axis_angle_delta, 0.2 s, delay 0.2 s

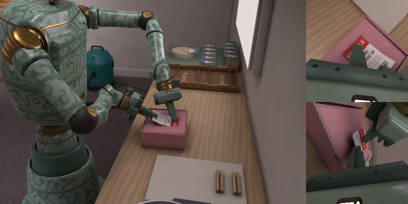R 478 -20 96, 89 14 -44, 44 2 90, 0. L 562 -10 91, 39 -53 -75, -82 -57 -3, 0. Base. Camera 672 -1102 726, -16 88 -46, 98 18 0

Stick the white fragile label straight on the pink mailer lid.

right position: -4.7 -0.6 -0.6; rotation: -0.18 -0.05 0.98 4.0; gripper: 1.5
left position: 0.0 0.0 -0.3; rotation: 0.74 0.67 0.08 0.6; gripper: 0.0
base: 0.0 0.0 0.0
